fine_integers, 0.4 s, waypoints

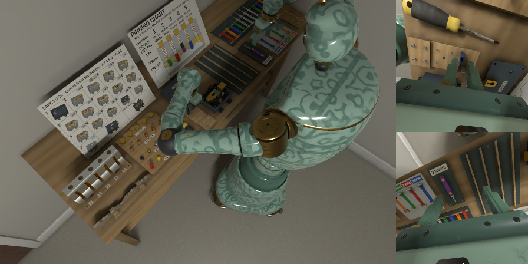R 370 -305 1048, 0 0 -100, 17 99 0, 83. L 433 158 929, 0 0 -100, 100 -1 0, 20. Base. Camera 28 653 1950, 25 -37 -89, -78 -63 4
37000,-30531,104791,-2712,-31288,26,8286,43263,15834,92854,-22363,-22064,-41,1992,0,0,0

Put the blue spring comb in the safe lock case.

37003,-30551,104769,-2713,-31286,47,8286,43288,15858,90883,-22363,-22063,-41,1992,-1,0,0
